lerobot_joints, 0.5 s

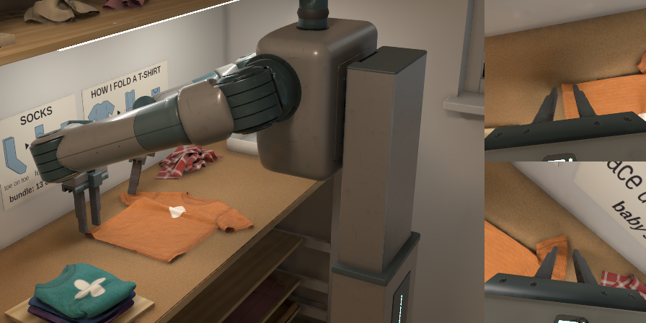R joints 69 31 -91 84 -121 68 30, 717 -181 36, 27 0 -96, 48 -87 14, 40. L joints 69 19 -89 77 -108 80 60, 658 81 36, 0 0 -100, 0 -100 0, 40. Torso joints 799. Base. Camera -540 1322 892, 47 -80 -37, -87 -50 -1
{"right_j1.pos": 69.0, "right_j2.pos": 30.7, "right_j3.pos": -91.0, "right_j4.pos": 83.8, "right_j5.pos": -121.4, "right_j6.pos": 67.9, "right_j7.pos": 29.7, "right_grip.pos": 31, "left_j1.pos": 69.4, "left_j2.pos": 19.2, "left_j3.pos": -89.4, "left_j4.pos": 77.4, "left_j5.pos": -108.2, "left_j6.pos": 79.8, "left_j7.pos": 59.8, "left_grip.pos": 31, "t1.pos": 798.6, "forward.pos": 0.0, "left.pos": 0.0, "turn_left.pos": 0.0}

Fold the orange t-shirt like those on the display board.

{"right_j1.pos": 72.8, "right_j2.pos": 34.4, "right_j3.pos": -89.7, "right_j4.pos": 94.2, "right_j5.pos": -118.5, "right_j6.pos": 75.0, "right_j7.pos": 39.3, "right_grip.pos": 31, "left_j1.pos": 73.5, "left_j2.pos": 22.2, "left_j3.pos": -88.5, "left_j4.pos": 86.3, "left_j5.pos": -105.3, "left_j6.pos": 83.9, "left_j7.pos": 55.9, "left_grip.pos": 31, "t1.pos": 798.6, "forward.pos": -0.1, "left.pos": 0.0, "turn_left.pos": 0.0}
